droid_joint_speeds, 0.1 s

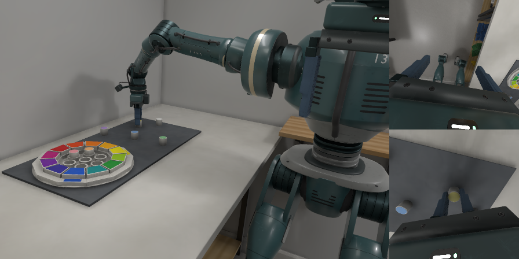R joints -27 102 -102 56 46 60 116, -64 -759 815, 0 3 -100, -86 -52 -1, 27. L joints 122 16 -99 75 -60 98 -121, 478 51 1126, 0 0 -100, 0 -100 0, 110. Torso joints 351. Base. Camera 874 62 1215, -82 -48 -32, -52 85 7

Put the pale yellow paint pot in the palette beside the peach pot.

[0.00, 0.22, -0.15, 0.16, 0.09, 0.15, -0.08, 1.00, 0.00, 0.01, 0.00, 0.01, 0.00, 0.00, 0.00, 0.00, 0.001, 0.000, 0.000, 0.00]
